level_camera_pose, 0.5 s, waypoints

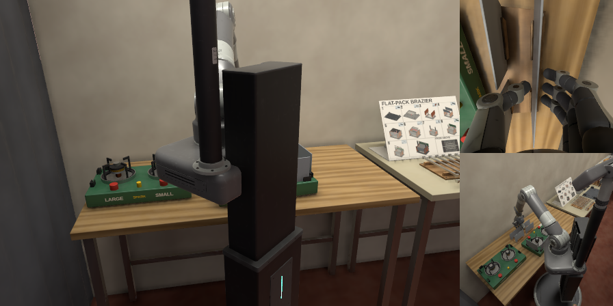R 8 563 1543, -2 99 11, -14 -12 98, 22, tips 0 -24 176, 30 22 178, 0 22 178, -30 21 178. Base. Camera 656, -1 36 93, 100 3 0
R502641636498599511486488598022t500500500i500500500m500500500r500500500 B500500500

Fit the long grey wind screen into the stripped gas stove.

R502641636498599512486488598014t500504500i500496500m500496500r500496500
